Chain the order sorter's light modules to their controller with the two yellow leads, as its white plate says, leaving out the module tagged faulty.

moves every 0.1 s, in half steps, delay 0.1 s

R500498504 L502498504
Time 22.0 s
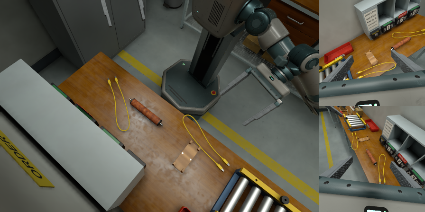C566 R477654412526559424405501469128e444684508 L576663322433563460456510589128e682679341

B500505503
B500517511
B499532521
B499545529
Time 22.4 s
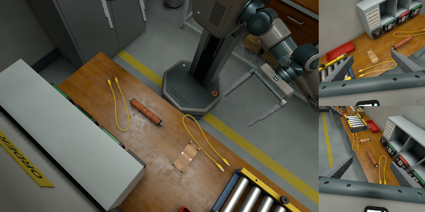C566 R480654407528559424406501467128e446684504 L582662320435563458454511588128e686679340

B499553534
B498555535
B498551533
R496498510 B499542527
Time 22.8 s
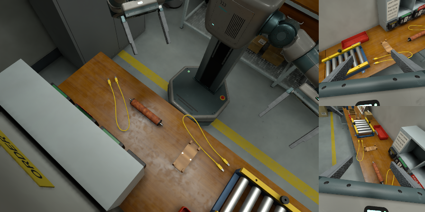C566 R507654376535560428410501457128e460683473 L617664300439563453445509583128e715679333

B499528519
B499512509
hold
hold
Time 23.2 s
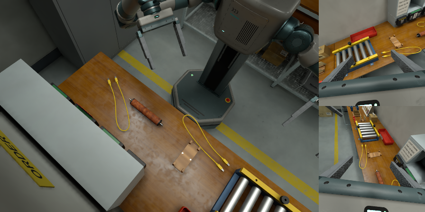C566 R519654365538560430412501453128e470684456 L633664294441563450442509581128e734678331

hold
hold
hold
hold
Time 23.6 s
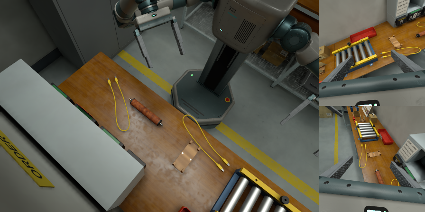C566 R518654366538559429412501453128e470684455 L631663294441563450442510581128e733679331

hold
hold
hold
hold
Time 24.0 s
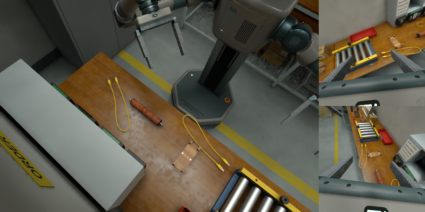C566 R518654366538560429412501453128e470684455 L632663294441563450442510581128e733679331

L501498502
hold
R501500502500500500460 L499498504500500500460
R502506495502502495460 L494508502498506494460
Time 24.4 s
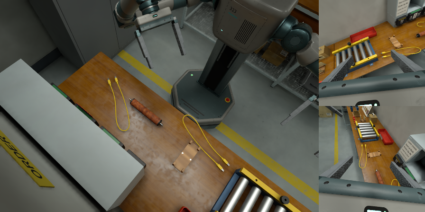C566 R518654366538560429412501453126e470684455 L632663294441563450442510581126e733679331

R507516485507504489460 L489520498497514486460
R515530470511504483460 L477536493495524479460
R521542457514506480460 L466550488493530475460
R521548450516506480483 L464556487493532475475e502456495
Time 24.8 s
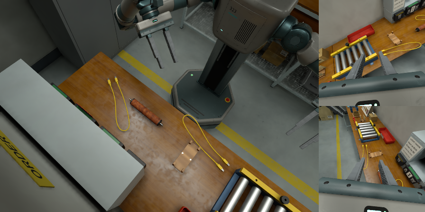C566 R520657362541560431411508455034e471685453 L629667293442567454450516585034e734676331

R524550452516506480500 L466556486495532474500e478486478
R521550450514508480500 L464556487495532474500e450526460
R525550449516508478500 L460558488495532472500e430542450
R524552445516508478500 L454560488492534471500e423544448
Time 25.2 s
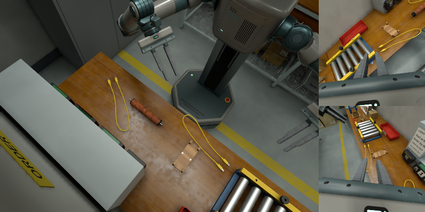C566 R524666353545561435411523460031e474690447 L623677290445574462469524592022e732671329

R525554445516508478500 L453560487492534471500
R525556445516508478500 L453562486492536469500
R525554445516508478500 L454562488492536469500
R525554445517508475500 L454562488492534469500
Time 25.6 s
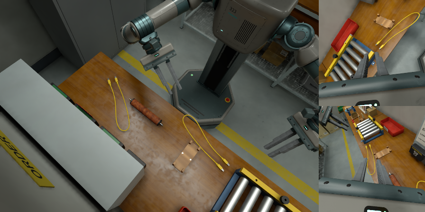C566 R528675344551561439414538466031e479695441 L615688287452582470493531595022e719678321

R525556445517508475500 L453562487494534470500
R525556445517508475500 L455562486494534470500
R525554445516508478500 L455562486494534470500
R525554445516508478500 L455562486492534471500
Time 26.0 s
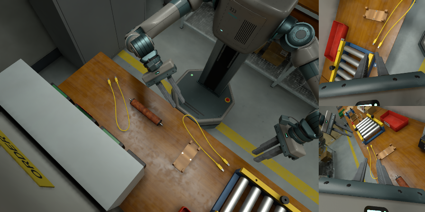C566 R532684334557560443419553475031e484700435 L608699285461589476518533593022e706684314

R525554445516508478500 L457564485492534471500e429512478
R525554443518508477500 L459564486492536469500e433498478
R527554444518508477500 L459564486492536469500e438488479
R527554444518508477500 L459566486492536471500e437494482
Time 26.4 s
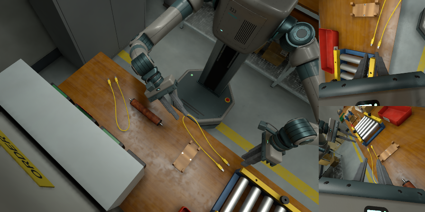C566 R537694324562557447426566484031e490704430 L600710282473594479542531585022e694686310

R527554444516510478500 L461566486492534471500
R523550450514508478500 L465568484492534471500
R517540458513508483500 L470566485492534471500
R512528473508506487500 L476562487493532473500
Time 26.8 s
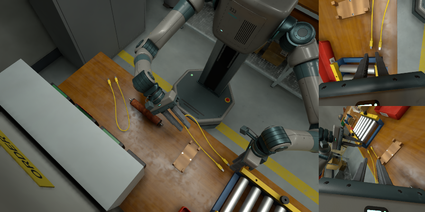C566 R541703314567554450435576494031e497708423 L594722279485597480563525573022e684686308

R508514487 L484550491494528477500
R503504497501502497500 L490532495496520482500
R501498502 L496516499
hold
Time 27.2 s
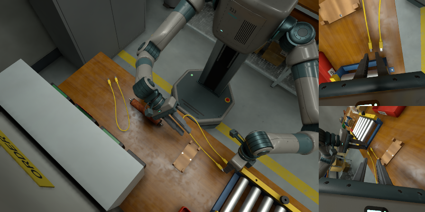C566 R542706311569552450438579498031e500709421 L591730277494598479576518562022e676688307

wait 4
R499496504 L499496504
R498496507 L499494504
hold
hold
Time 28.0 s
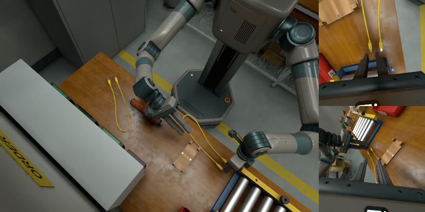C566 R542706312569553450438578498031e499709421 L591731277495598479577517561022e675688307

L499496504
hold
hold
L498510501
L497526497498500501500
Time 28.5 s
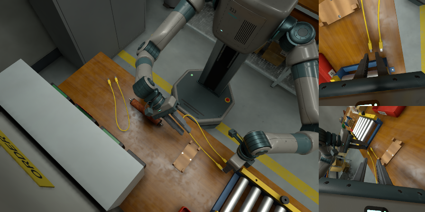C566 R542706312569553450438578498031e499709422 L591731277495598479577517561022e675688307

L496542493
L497548491
L497538492
L498526494
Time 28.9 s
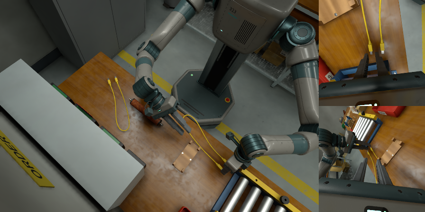C566 R542706312569553450438578498031e499709422 L590737275495597478577518561022e675690307

hold
hold
hold
hold
R503498501501500502521 L501498502500500500478
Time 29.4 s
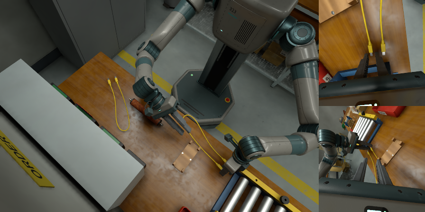C566 R542706312569553450438578498031e499709422 L590740275495597478577518561022e675692308

R504500499
R507502496501500504500
R508506493501502504500 L499496504
R509508490501502504500 L499490504498500501500
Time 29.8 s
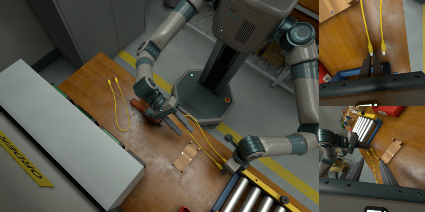C566 R543706311568554450437578498052e499709421 L590740275495597478577518561007e675692308

R509508490501502504500 L498478505499502503500
R509508490501502504500e514500485 L490458508497508510500
R509506490500502506500 L479440513497516516500
R511508490 L458430527496524525500
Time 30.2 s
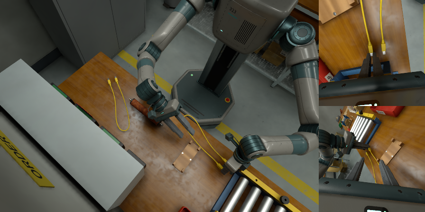C566 R544708309566556450435576500052e501708419 L590737275493597478578520560007e676691308

R510508492500502506500 L439428538493530530500
R508508493501502504500 L419438549492534532500
R507504496501502504500 L409448555493534534500
R506502498 L404460558493534536500
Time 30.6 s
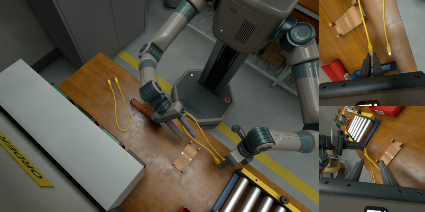C566 R546709307564558449433574500052e502708418 L581726280475594477582534547007e678689307

L402464559493534536500
L402466559491536537500
L403464557491536535500
L418466549493534534500
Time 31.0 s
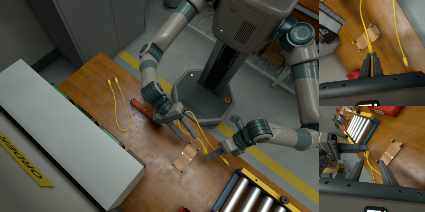C566 R547710307563559449432574501052e503708417 L565720289452586480581552529007e676692308

R503500501 L437468539493528530500
R514510491 L464478523494520521500
R526522483 L482488515
R529526480 L494494506
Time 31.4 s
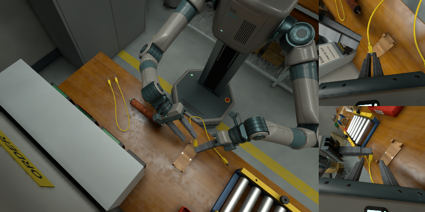C566 R547710306563559449432574501052e503708417 L553716295436575486574566513007e675696309

R524522483
R514512491 L499498503501500502500
hold
R503500501
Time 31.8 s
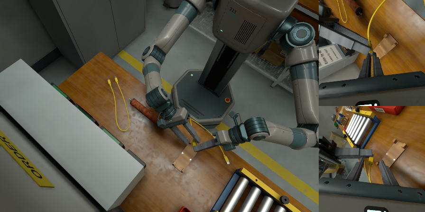C566 R551714303563559449432574501052e506709415 L552715295434574487573567511007e676696309

hold
hold
hold
R501494504501502502500
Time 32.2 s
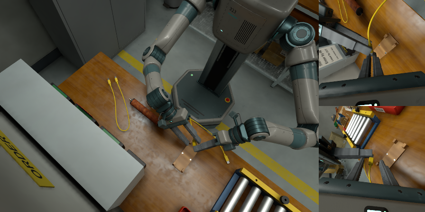C566 R552715302563559449432574501052e506710415 L552715295433574487573568511007e676696309

R505492502503502503500
hold
hold
hold
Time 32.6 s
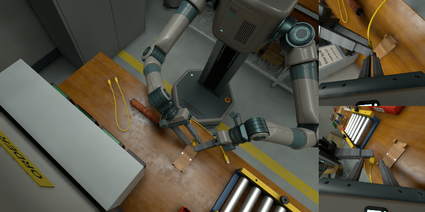C566 R552714302562560450431573503052e506709414 L552715295434574487573568511007e676696309

hold
R499496504500500500460
R499496504500500500460
R499498504500500500460
R499498503500500500481
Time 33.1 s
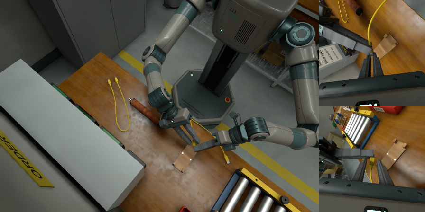C566 R552714302562560450431573503019e506708414 L552715295434574487573568511007e676696309

hold
hold
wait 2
L501496504500500500515
hold
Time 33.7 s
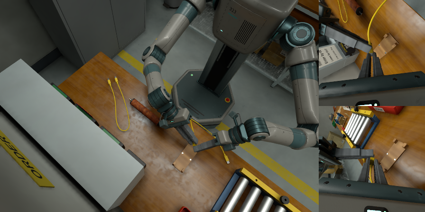C566 R552714302562560450431573503014e506708414 L552715295434574487573568511007e676696309

hold
hold
L501496504
L506492504
R497498503499504503500 L515482507
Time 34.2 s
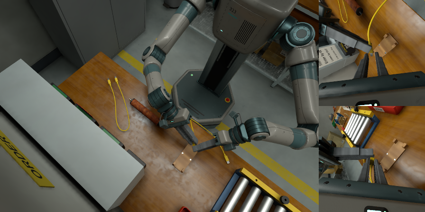C566 R552714302562561450431573503014e506708414 L553715295434574487573568512022e676696309

R486500503501510510500 L524470509
R468504500503516520500 L537464509499500496500
R448508501505522528500 L546462505499498492500
R430512499507526532500 L558470503501496485500
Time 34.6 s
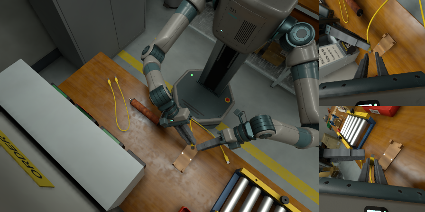C566 R549715302554565447427568508014e505708415 L557711296434574487573567511022e679694309

R415514499507528533500 L570482495502492480500
R407514500508528535500 L580498492502490476500
R406512503508528535500 L586508485502490474500
R404512503508528535500e485474501 L585520483501490472500
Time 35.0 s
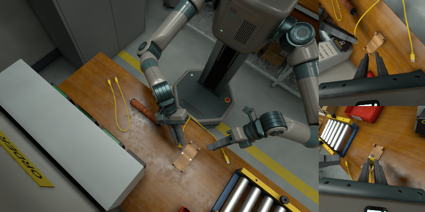C566 R536717301532576443418552522014e500703416 L569708295443581485580559515022e684688308

R404512503508528535500 L584526480501490472500
R403514501507528533500 L580534481501490472500
R403516500508528535500 L578538480501490472500
R403516495506528536500 L575544478500490470500
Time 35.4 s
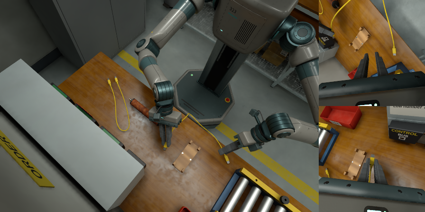C566 R520720301507582443414534538014e498698416 L583713292458589482587545521022e689685309

R404518493506528536500 L571548478502490470500
R411520488506528536500 L566554477502488470500
R420520481508528535500 L558558478501488472500
R438520479507526532500 L544558481502490474500
